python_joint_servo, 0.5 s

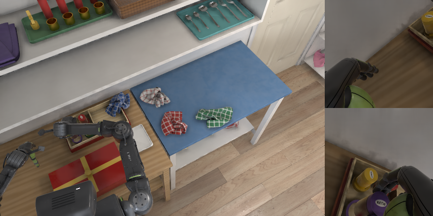R joints 97 12 -94 76 -119 82 -99, 609 -23 923, 0 1 -100, 97 -25 -1, 35, tips 15 20 124, 24 70 125, 6 71 125, -10 43 56, -22 41 51. L joints 73 42 -58 106 52 -92 53, 541 180 937, 0 0 -100, -100 0 0, 96, tips 15 12 123, 21 -106 124, 4 -106 125, -13 -107 122, -28 -104 102. Torso joints 326. Base. Camera -255 -215 2206, 50 -21 -84, -44 -90 -4
right.servo_j([1.695, 0.214, -1.642, 1.324, -2.073, 1.426, -1.728])
right.gripper.move(0.035)
right.move_thumb(0.015, 0.020, 0.124)
right.move_index(0.024, 0.070, 0.125)
right.move_middle(0.006, 0.071, 0.125)
right.move_ring(-0.010, 0.043, 0.056)
right.move_little(-0.022, 0.041, 0.051)
left.servo_j([1.278, 0.729, -1.016, 1.858, 0.903, -1.602, 0.922])
left.gripper.move(0.096)
left.move_thumb(0.015, 0.012, 0.123)
left.move_index(0.021, -0.106, 0.124)
left.move_middle(0.004, -0.106, 0.125)
left.move_ring(-0.013, -0.107, 0.122)
left.move_little(-0.028, -0.104, 0.102)
torso.move(0.326)
base.move(0.000, 0.000, 0.000)

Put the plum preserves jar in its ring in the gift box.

right.servo_j([1.652, 0.219, -1.670, 1.338, -2.114, 1.389, -1.691])
right.gripper.move(0.020)
right.move_thumb(0.017, 0.044, 0.118)
right.move_index(0.023, 0.060, 0.123)
right.move_middle(0.006, 0.060, 0.122)
right.move_ring(-0.010, 0.044, 0.055)
right.move_little(-0.021, 0.042, 0.051)
